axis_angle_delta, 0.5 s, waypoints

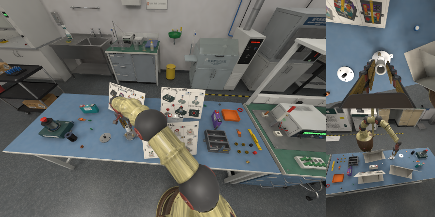R 463 609 149, 1 0 -100, -5 -100 0, 34. Base. Camera 54 219 917, 65 14 -75, 22 -97 1

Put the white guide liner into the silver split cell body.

position: -0.4 -0.3 -4.5; gripper: 2.4
base: 0.0 0.0 0.0
